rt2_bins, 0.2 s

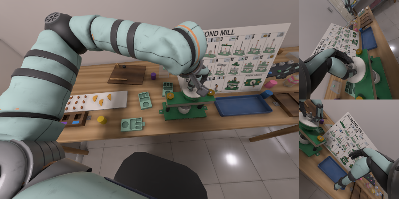R 443 -294 241, 0 0 -100, 92 39 0, 81, tips 13 -10 103, 20 88 104, 5 89 105. L 435 -45 186, 3 -2 -100, -80 60 -4, 17, tips 14 -26 104, 21 -55 105, 5 -55 105. Base. Head 17 46. Camera 171 22 470, 51 21 -84, 29 -96 -6

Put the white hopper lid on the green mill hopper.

0 128 128 128 128 128 128 0 128 128 128 128 128 128 128 128 128 128 128 128 128 128 128 186 128 132 129 128 125 128 128 125 128 128 128 128 128 128
